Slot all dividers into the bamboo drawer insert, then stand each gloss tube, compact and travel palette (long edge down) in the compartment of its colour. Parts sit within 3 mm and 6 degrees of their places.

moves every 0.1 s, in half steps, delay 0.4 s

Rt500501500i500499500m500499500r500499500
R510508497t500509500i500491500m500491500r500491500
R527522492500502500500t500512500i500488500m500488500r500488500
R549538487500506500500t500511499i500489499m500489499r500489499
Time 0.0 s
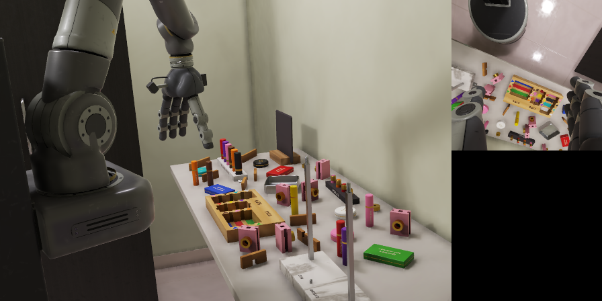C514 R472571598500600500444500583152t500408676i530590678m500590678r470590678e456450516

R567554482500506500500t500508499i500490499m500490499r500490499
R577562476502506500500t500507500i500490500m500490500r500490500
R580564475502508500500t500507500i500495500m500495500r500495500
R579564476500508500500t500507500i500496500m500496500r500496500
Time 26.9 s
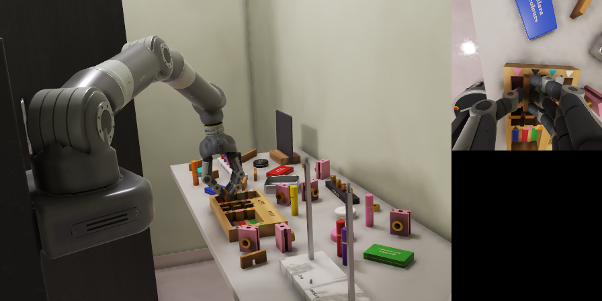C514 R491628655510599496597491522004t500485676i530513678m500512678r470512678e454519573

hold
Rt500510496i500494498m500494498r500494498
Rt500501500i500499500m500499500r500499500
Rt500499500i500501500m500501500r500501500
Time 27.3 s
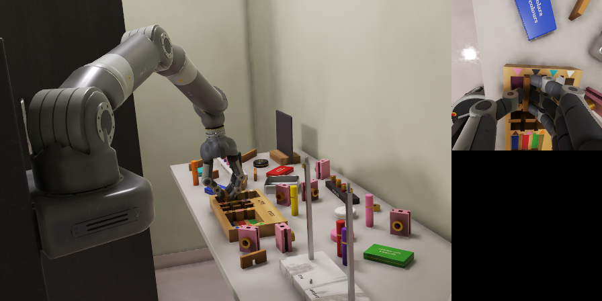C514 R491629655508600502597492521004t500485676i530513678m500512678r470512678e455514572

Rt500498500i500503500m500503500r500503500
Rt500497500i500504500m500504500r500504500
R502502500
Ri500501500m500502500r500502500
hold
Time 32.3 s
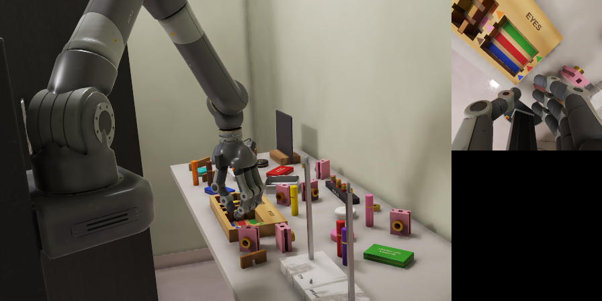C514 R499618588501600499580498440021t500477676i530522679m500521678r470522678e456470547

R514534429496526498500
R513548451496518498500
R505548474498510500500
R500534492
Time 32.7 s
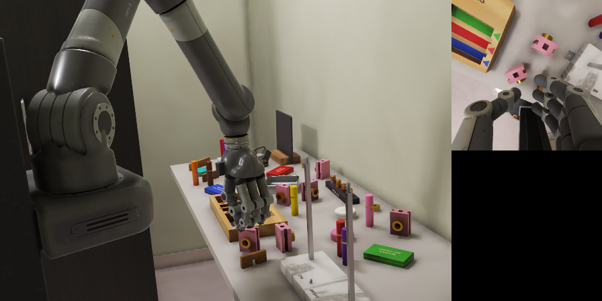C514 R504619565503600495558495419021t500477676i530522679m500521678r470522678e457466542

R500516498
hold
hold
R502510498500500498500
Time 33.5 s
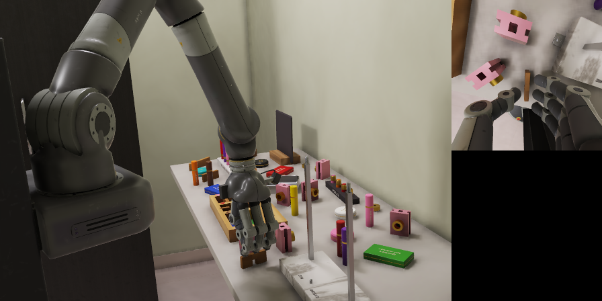C514 R506630556503600493549493413021t500477676i530522679m500521678r470522678e464471544

hold
hold
Rt500505500i500495500m500495500r500495500
Rt500506500i500494500m500494500
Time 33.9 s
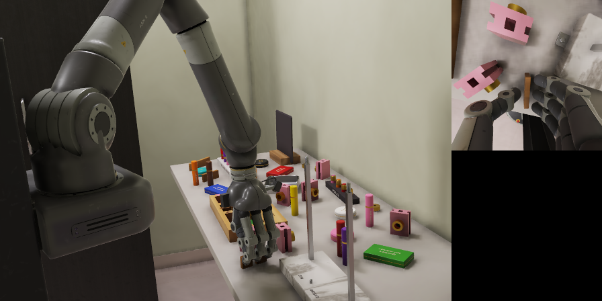C514 R506635556503600493548492413021t500477676i530522679m500521678r470522678e467475547

Ri500494500r500494500
Rt500506500i500494500m500494500r500494500
Rt500506500i500494500m500494500r500494500
Rt500506500i500494500m500494500r500494500
Rt500502499i500498499m500498499r500499499
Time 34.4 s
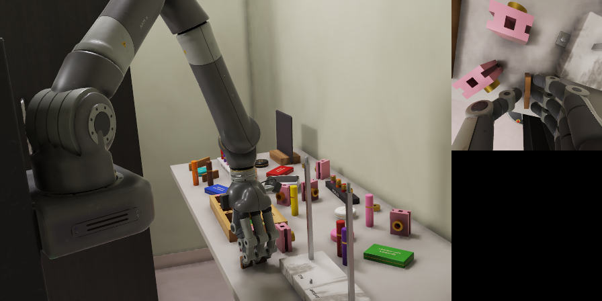C514 R506635556504600493548493413015t500480676i530519679m500518678r470519678e467475547

Rt500509496i500495498m500495498r500496498
Rt500516492i500492496m500492496r500492496
Rt500520490i500490495m500490495r500489495
hold
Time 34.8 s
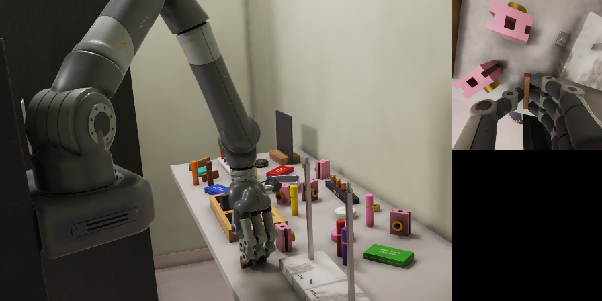C514 R506635556504600494548493413006t500484677i530514679m500513679r470514679e467475547

Rt500519491i500490496m500489496r500489496
hold
Ri500489496m500489496
hold
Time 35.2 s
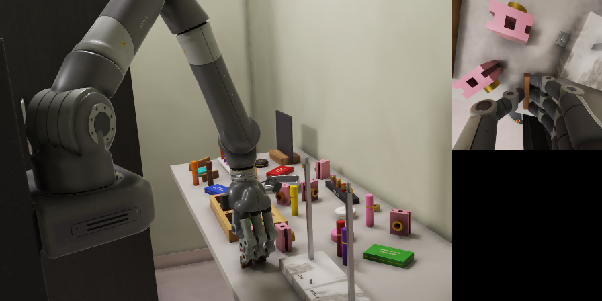C514 R506635556504600493548493413004t500485676i530513678m500513678r470513678e467475547

R502496500
R502480500
R500458502e483468479
R497432512500494500500e466454470
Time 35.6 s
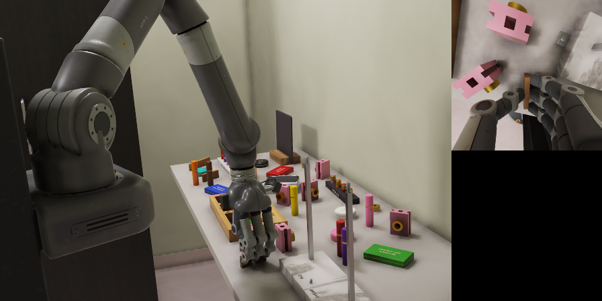C514 R506635556504600493548493413004t500486676i530513678m500513678r470513678e467475547

R498416528500486500500e450452469
R497428550500478500500e453466481
R496450570500470500500
R496474578498464500500
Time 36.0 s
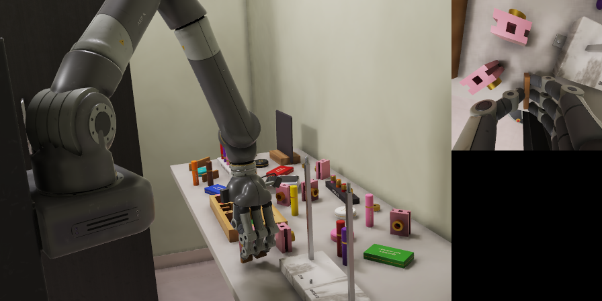C514 R506631556504600494548493413004t500485676i530513678m500513678r470513678e465472544

R495490580500464500500
R495498580500464500500
R497498580500464500500
R497498582500464500500
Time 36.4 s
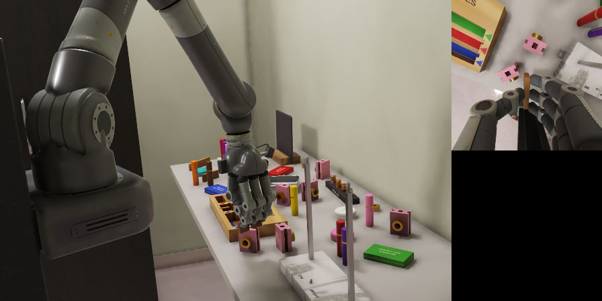C514 R506615566505600495562493422004t500485676i530513678m500513678r470513678e456464540

R495498580502464500500
R496498578502464500500
R498498578502464500500
R496498578500464500500
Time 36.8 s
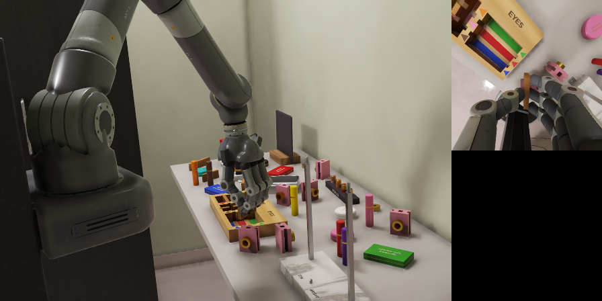C514 R505614584506600496581492442004t500485676i530513678m500513678r470513678e455468545

R498498578500466500500
R495498580502466500500
R498498578502464500500
R496498578502464500500
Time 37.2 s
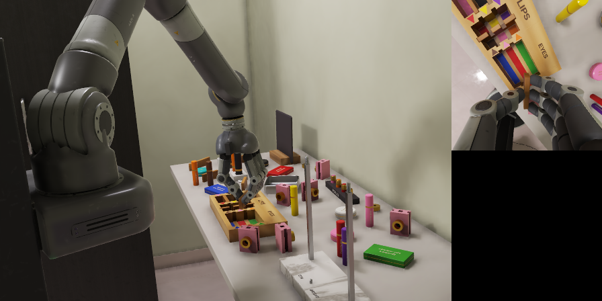C514 R504614602507600498594493468004t500485676i530513678m500513678r470513678e456474550

R496504576502466500500
R496526566500470500500
R497548552500476500500
R500552530502486500500
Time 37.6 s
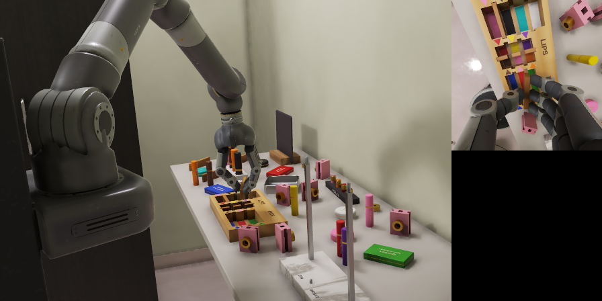C514 R503613620507600499600493495004t500485676i530513678m500513678r470513678e458481555

R501544510
R500524500
hold
R500500500
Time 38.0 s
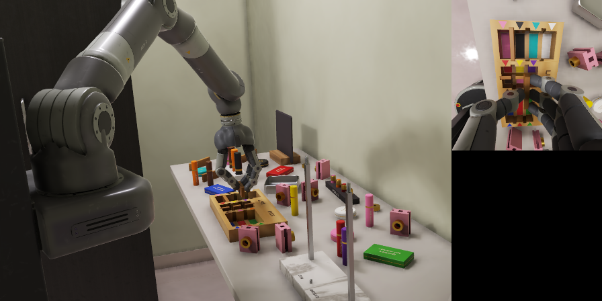C514 R502619635507600500598493518004t500485676i530513678m500513678r470513678e461493562

hold
R502500498498500500500
R502502502488502499500
R502504504478502501500
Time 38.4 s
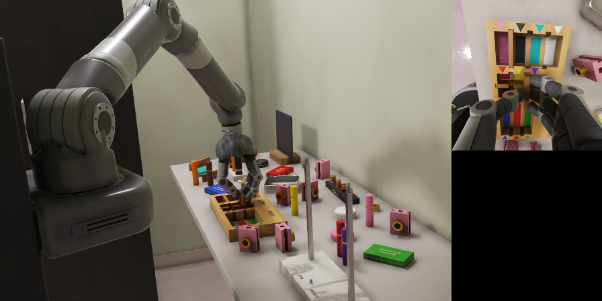C514 R502625637507600502598493520004t500485676i530513678m500513678r470513678e462498564

R500506504484502501500
R500508502
R500506500
R500506502
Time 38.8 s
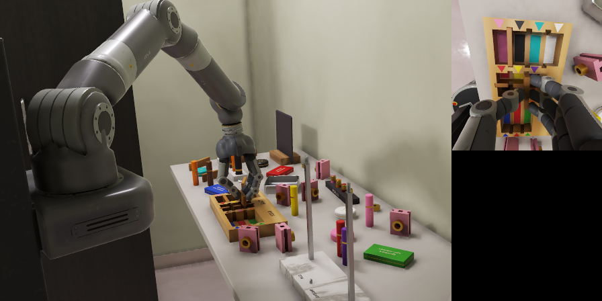C514 R503625637507600495598494519004t500485676i530513678m500513678r470513678e461500565

R500508502
R500508498504500500500
R500508496510500503500
R500510494516500503500
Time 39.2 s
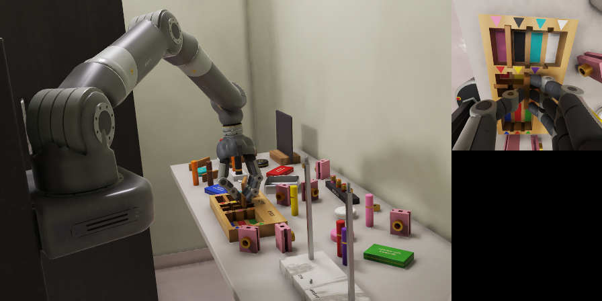C514 R503627637506599491598495519004t500485676i530513678m500513678r470513678e461506568

R500508494516500503500
R500502496
hold
hold
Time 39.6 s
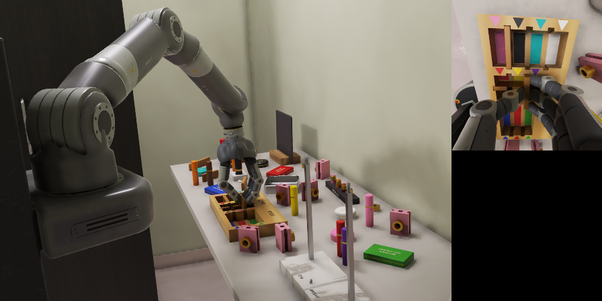C514 R503629637505600495598496519004t500486676i530513678m500513678r470513678e462505567

Rt500512495i500493498m500492497r500492497
Rt500503499i500498499m500498499r500498499
Rt500499500i500501500m500501500r500501500
Rt500498500i500502500m500503500r500503500
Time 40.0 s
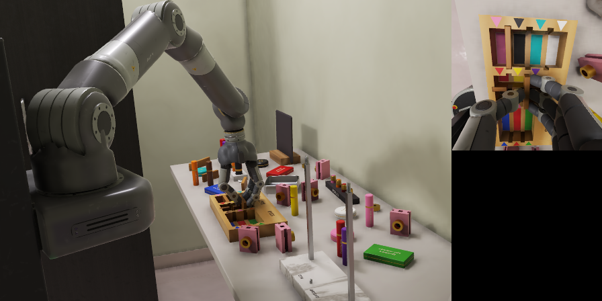C514 R503629636505600501598495519004t500486676i530513678m500513678r470513678e464501565

Rt500497500i500503500m500503500r500503500
Rt500497500i500503500m500503500r500503500
Rt500496500
hold
Rt500497500
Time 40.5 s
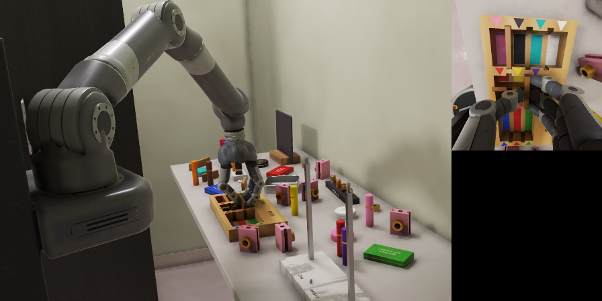C514 R503629636504600501598495519007t500484676i530514679m500515679r470515679e464501565

hold
Rt500498500
hold
hold
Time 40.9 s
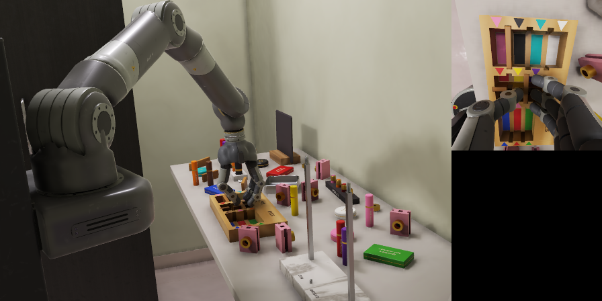C514 R503629636504600501598496519013t500481676i530517679m500517679r470518679e464501565

R500492500
R498486500
R494490498500498506500t500501500
R488500497497498512500
R486506497497498516500
R484510499497498518500
R488514499
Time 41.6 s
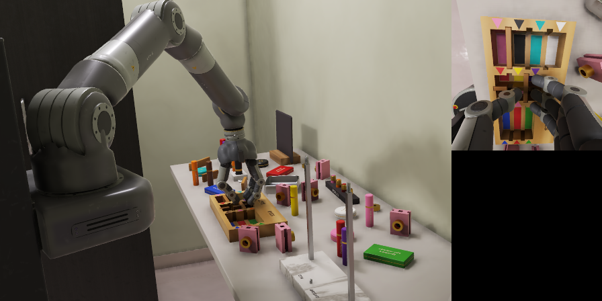C514 R503628636504600501598495519015t500479676i530517679m500517679r470518679e464500564

R498516500500500504500
R498512500m500501500
Ri500501500m500501500r500501500
Ri500502500
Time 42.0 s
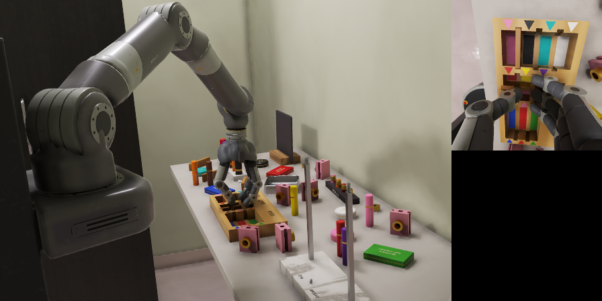C514 R499629636493600499598507520014t500480675i530517679m500517679r470518679e468503564

Rm500502500
R496508498
R496500498i500503500
R496492498i500503501m500502501
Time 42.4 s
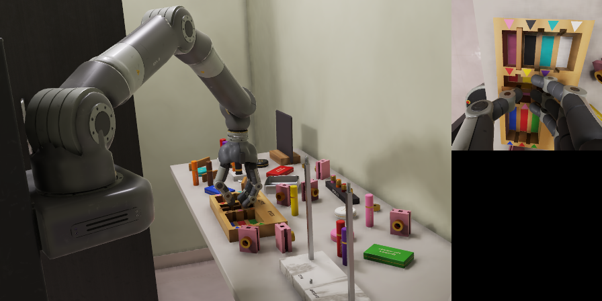C514 R500630636492600499598508520013t500480675i530516678m500516678r470517677e469504564

R498490500i500501500r500501501
Ri500499500m500500501
Rm500499500r500499500
Ri500499500
R500498498t500499500m500500499r500500499
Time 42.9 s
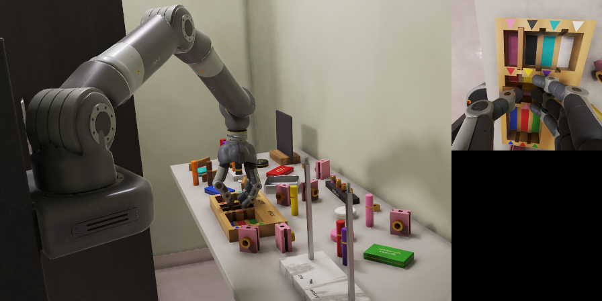C514 R499629636492600498598508520015t500480675i530519678m500518678r470518678e469504564

R498482494
R493468484m500501500r500501500
R479472455
R464484424
